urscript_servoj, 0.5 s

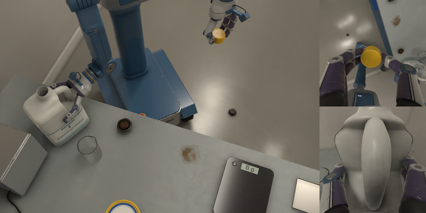R joints 128 1 130 70 81 87, 460 -448 1034, 31 -93 -18, -94 -33 9, 113, tips 0 -65 148, 12 66 148, -12 64 147. L joints 153 -12 66 15 -83 113, 596 104 1264, 4 -8 -100, 31 -95 8, 37, tips 0 25 145, 12 -28 146, -12 -30 146. Torso joints 766. Camera 1166 -308 2036, -47 17 -87, 41 91 -5
servoj([2.2347, 0.0214, 2.2611, 1.2241, 1.4173, 1.5183]) # right
rq_move(27) # right
set_thumb([0.000, -0.065, 0.148]) # right
set_index([0.012, 0.066, 0.148]) # right
set_middle([-0.012, 0.064, 0.147]) # right
servoj([2.6780, -0.2115, 1.1528, 0.2611, -1.4482, 1.9712]) # left
rq_move(180) # left
set_thumb([0.000, 0.025, 0.145]) # left
set_index([0.012, -0.028, 0.146]) # left
set_middle([-0.012, -0.030, 0.146]) # left
set_torso([0.766])

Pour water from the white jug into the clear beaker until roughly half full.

servoj([2.3061, -0.0342, 2.2508, 1.3047, 1.3681, 1.2571]) # right
rq_move(58) # right
set_thumb([0.000, -0.027, 0.150]) # right
set_index([0.012, 0.036, 0.151]) # right
set_middle([-0.012, 0.032, 0.148]) # right
servoj([2.6868, -0.2091, 1.1683, 0.2616, -1.4405, 1.9666]) # left
rq_move(210) # left
set_thumb([0.000, -0.007, 0.131]) # left
set_index([0.012, 0.002, 0.134]) # left
set_middle([-0.012, -0.003, 0.138]) # left
set_torso([0.767])
